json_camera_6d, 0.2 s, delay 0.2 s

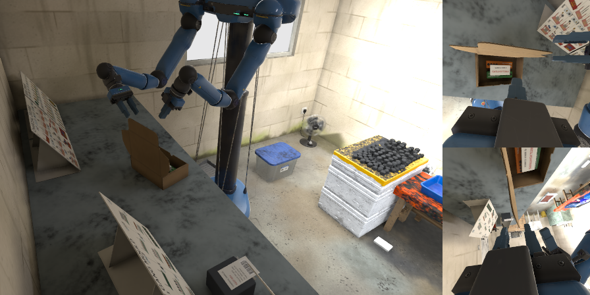R -396 -153 1281, 54 84 -6, 65 -37 67, 34. L -258 -141 1280, -55 68 48, -58 -73 37, 0. Base. Camera 1739, 8 -85 -52
{"right": {"position": [-0.396, -0.153, 1.281], "rotation": [-0.535, 0.400, 0.744, 0.648, -0.370, 0.666], "gripper": 0.034}, "left": {"position": [-0.258, -0.141, 1.280], "rotation": [-0.600, 0.073, -0.796, -0.577, -0.729, 0.367], "gripper": 0.000}, "base": [0.000, 0.000, 0.000]}

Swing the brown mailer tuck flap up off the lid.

{"right": {"position": [-0.396, -0.152, 1.281], "rotation": [-0.535, 0.400, 0.744, 0.648, -0.370, 0.665], "gripper": 0.034}, "left": {"position": [-0.259, -0.140, 1.280], "rotation": [-0.600, 0.075, -0.797, -0.578, -0.729, 0.367], "gripper": 0.000}, "base": [0.000, 0.000, 0.000]}
